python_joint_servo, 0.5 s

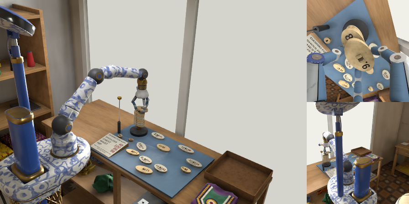R joints -6 45 -27 62 19 76 42, 635 -74 1064, 1 0 -100, 51 -86 1, 64, tips 0 -40 147, 35 20 147, -34 20 146. Torso joints 579. Base. Camera -706 -1249 1960, 70 57 -43, 64 -77 4
arm.servo_j([-0.112, 0.781, -0.465, 1.087, 0.331, 1.329, 0.729])
arm.gripper.move(0.064)
arm.move_thumb(0.000, -0.040, 0.147)
arm.move_index(0.035, 0.020, 0.147)
arm.move_middle(-0.034, 0.020, 0.146)
torso.move(0.579)
base.move(0.000, 0.000, 0.000)

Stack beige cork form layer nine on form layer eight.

arm.servo_j([-0.159, 0.766, -0.463, 1.153, 0.328, 1.279, 0.764])
arm.gripper.move(0.049)
arm.move_thumb(0.000, -0.035, 0.146)
arm.move_index(0.028, 0.014, 0.145)
arm.move_middle(-0.028, 0.017, 0.145)
